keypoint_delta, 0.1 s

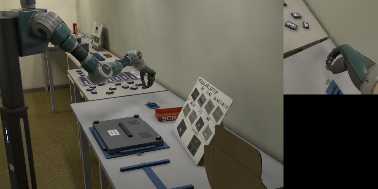R 5 618 2325, 0 100 0, 73 0 68, 17, tips 15 30 125, 24 63 125, 6 61 125, -10 42 56, -22 41 51. Base. Camera 704, -1 28 96, 100 4 0

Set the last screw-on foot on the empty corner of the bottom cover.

R514500443510500510488500490t500510498i499495499m500494498r500502499l500500500 B500500500
